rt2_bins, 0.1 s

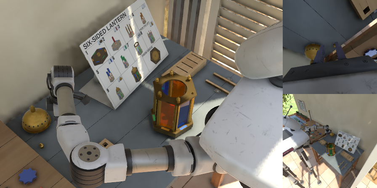R 803 107 107, 12 15 -98, -77 64 0, 32. Base. Camera 74 600 1123, 41 -56 -72, -80 -60 1

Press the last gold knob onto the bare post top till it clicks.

0 136 141 119 128 128 133 180 128 128 128
